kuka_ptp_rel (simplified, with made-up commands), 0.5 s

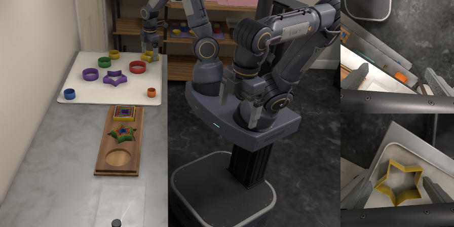R joints 29 8 -48 115 2 40 -80, 148 -534 31, 0 0 -100, -4 100 0, 98. L joints -16 0 -17 88 -20 92 -2, 372 327 292, 0 0 -100, 0 100 0, 110. Torso joints 438. Base. Camera 953 841 833, -46 -66 -60, -84 54 4

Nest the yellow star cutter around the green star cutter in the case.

R: PTP_REL {A1 -0.13, A2 0.02, A3 0.00, A4 -0.14, A5 -0.12, A6 0.14, A7 0.23}
R: GRIP(78.2)
